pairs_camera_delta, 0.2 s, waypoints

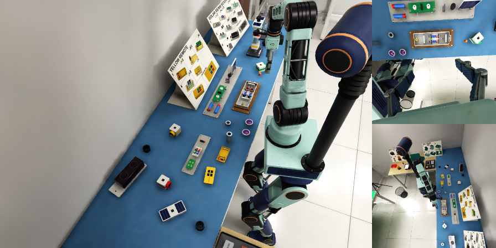R 429 -316 1473, 8 63 77, 21 -77 61, 121. Base. Camera 2036, -8 -63 -77

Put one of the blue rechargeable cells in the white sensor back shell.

position x=-49 y=+28 z=+11 rotation rx=+0.2 ry=+1.4 rz=+1.7 grip=-34 | base forward=+0 left=+0 turn_left=+0.0
